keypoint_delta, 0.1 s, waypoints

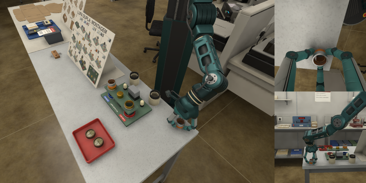R 195 573 353, 0 100 0, 97 0 24, 35, tips 0 -27 152, 22 13 152, -22 13 152. Base. Camera 588, 1 73 69, 100 -1 0

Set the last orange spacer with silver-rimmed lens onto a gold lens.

R500500500515500504485500497t500507497i489493495m510494496 B500500500
